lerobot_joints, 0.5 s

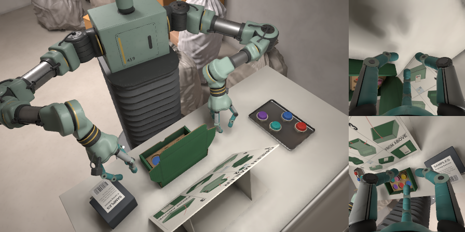R joints 101 54 -87 101 -108 86 -20, 562 -231 251, 33 33 -88, -64 -60 -47, 42, tips 0 -29 147, 25 15 147, -25 14 147. L joints 82 47 -90 130 -153 102 122, 471 188 90, 39 -2 -92, 32 94 12, 43, tips 0 30 146, 25 -15 146, -25 -14 146. Torso joints 353. Base. Camera 960 -227 937, -58 24 -78, 44 89 -5
{"right_j1.pos": 101.4, "right_j2.pos": 53.8, "right_j3.pos": -87.0, "right_j4.pos": 101.3, "right_j5.pos": -107.9, "right_j6.pos": 86.0, "right_j7.pos": -19.8, "right_grip.pos": 30, "right_thumb_x.pos": 0.0, "right_thumb_y.pos": -29.2, "right_thumb_z.pos": 146.7, "right_index_x.pos": 25.1, "right_index_y.pos": 14.7, "right_index_z.pos": 146.9, "right_middle_x.pos": -25.1, "right_middle_y.pos": 14.4, "right_middle_z.pos": 146.7, "left_j1.pos": 81.8, "left_j2.pos": 47.3, "left_j3.pos": -90.2, "left_j4.pos": 129.6, "left_j5.pos": -153.2, "left_j6.pos": 102.0, "left_j7.pos": 121.7, "left_grip.pos": 30, "left_thumb_x.pos": 0.0, "left_thumb_y.pos": 29.6, "left_thumb_z.pos": 146.5, "left_index_x.pos": 25.3, "left_index_y.pos": -14.8, "left_index_z.pos": 146.2, "left_middle_x.pos": -25.3, "left_middle_y.pos": -14.2, "left_middle_z.pos": 146.4, "t1.pos": 353.4, "forward.pos": 0.0, "left.pos": 0.0, "turn_left.pos": 0.0}

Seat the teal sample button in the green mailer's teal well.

{"right_j1.pos": 101.3, "right_j2.pos": 53.7, "right_j3.pos": -87.1, "right_j4.pos": 101.2, "right_j5.pos": -107.9, "right_j6.pos": 86.1, "right_j7.pos": -19.8, "right_grip.pos": 30, "right_thumb_x.pos": 0.0, "right_thumb_y.pos": -28.5, "right_thumb_z.pos": 146.7, "right_index_x.pos": 24.9, "right_index_y.pos": 14.8, "right_index_z.pos": 147.0, "right_middle_x.pos": -25.3, "right_middle_y.pos": 14.3, "right_middle_z.pos": 146.7, "left_j1.pos": 82.3, "left_j2.pos": 62.7, "left_j3.pos": -90.1, "left_j4.pos": 115.5, "left_j5.pos": -139.9, "left_j6.pos": 88.0, "left_j7.pos": 97.2, "left_grip.pos": 30, "left_thumb_x.pos": 0.0, "left_thumb_y.pos": 29.7, "left_thumb_z.pos": 146.5, "left_index_x.pos": 25.5, "left_index_y.pos": -14.8, "left_index_z.pos": 146.1, "left_middle_x.pos": -25.3, "left_middle_y.pos": -13.8, "left_middle_z.pos": 146.4, "t1.pos": 353.3, "forward.pos": 0.1, "left.pos": 0.0, "turn_left.pos": 0.0}
